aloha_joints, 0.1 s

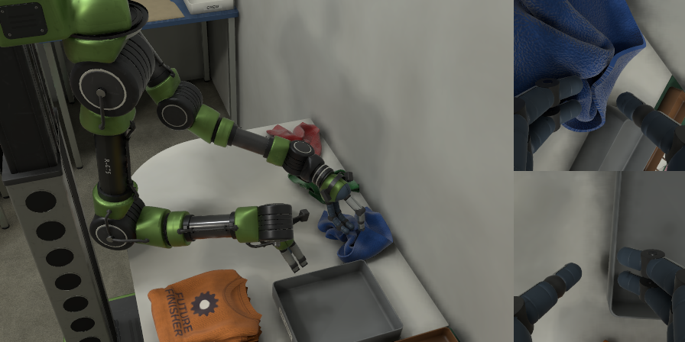R joints 25 -14 116 42 -105 58, 419 -274 102, 38 0 -93, 16 -99 7, 30, tips 0 -24 146, 12 23 146, -12 23 146. L joints -29 23 52 96 -30 77, 623 -197 71, 33 -56 -76, 38 -66 65, 29, tips 0 24 145, 12 -23 147, -12 -23 147. Torso joints 687. Base. Camera 61 -1103 1152, 23 72 -65, 95 -30 0
[-0.508, 0.410, 0.903, 1.676, -0.531, 1.342, 0.23, 0.000, 0.024, 0.145, 0.012, -0.023, 0.147, -0.012, -0.023, 0.147, 0.433, -0.238, 2.031, 0.740, -1.829, 1.011, 0.24, 0.000, -0.024, 0.146, 0.012, 0.023, 0.146, -0.012, 0.023, 0.146, 0.687, 0.000, 0.000, 0.000]

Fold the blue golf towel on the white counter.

[-0.515, 0.435, 0.863, 1.703, -0.526, 1.313, 0.23, 0.000, 0.024, 0.145, 0.012, -0.022, 0.147, -0.012, -0.022, 0.147, 0.433, -0.238, 2.031, 0.740, -1.829, 1.011, 0.24, 0.000, -0.025, 0.146, 0.012, 0.024, 0.147, -0.012, 0.023, 0.146, 0.687, 0.000, 0.000, 0.000]
